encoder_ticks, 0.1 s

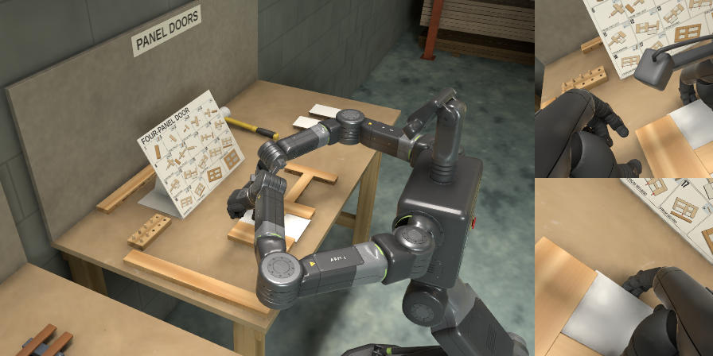R joints 93 15 -93 78 73 -79 65, 549 -17 35, -31 1 -95, 95 -1 -31, 96, tips 15 -13 123, 24 104 124, 6 106 126, -10 40 66, -21 40 59. L joints 96 49 -85 113 66 -67 73, 514 125 134, 1 -29 -96, -100 1 -1, 17, tips 15 -24 124, 15 -69 125, 6 -43 74, -10 -41 66, -22 -39 59. Torso joints 270. Base. Camera -62 1194 1100, 36 -74 -57, -90 -44 1
3111,2223,995,2930,2883,1150,2787,96,15,-13,123,24,104,124,6,106,126,-10,40,66,-21,40,59,3145,2606,1084,3330,2798,1288,2883,17,15,-24,124,15,-69,125,6,-43,74,-10,-41,66,-22,-39,59,270,0,0,2048

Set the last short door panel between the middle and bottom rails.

3123,2217,1006,2912,2895,1138,2770,96,15,-13,123,24,102,125,6,105,126,-10,40,66,-21,40,59,3145,2606,1084,3330,2798,1288,2882,16,15,-24,124,15,-69,125,6,-43,74,-10,-41,66,-21,-39,59,270,0,0,2048
